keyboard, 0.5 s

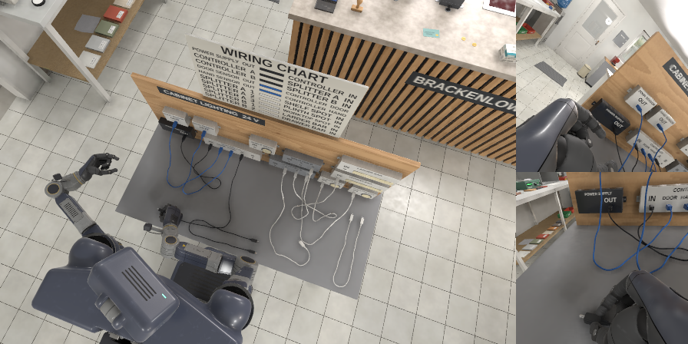R -415 1383 270, -58 76 28, 43 0 90, 1, tips 16 36 123, 16 59 124, 7 44 64, -10 41 58, -22 41 52. L -584 1222 435, 99 14 1, 1 0 -100, 19, tips 15 -23 124, 15 -71 125, 7 -43 74, -10 -40 66, -22 -39 59. Base. Camera 1402, 0 95 31, 100 0 0

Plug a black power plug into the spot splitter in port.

R> d54 r49 w13 e14 x1 thumb 1 7 -2 index 2 -7 -3 middle 0 1 -2 ring -1 2 -2
